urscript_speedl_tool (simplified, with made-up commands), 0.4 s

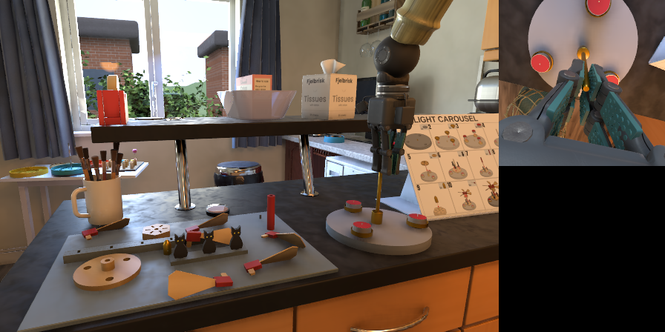R 303 145 686, 0 100 1, 95 0 32, 8. Base. Camera 311, 0 21 98, 100 0 0

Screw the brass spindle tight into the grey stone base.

speedl(in_tool([0.009, -0.027, 0.000, 0.01, 0.01, 1.91]), a=5)
rq_move(255)
set_base([0.000, 0.000, 0.000])
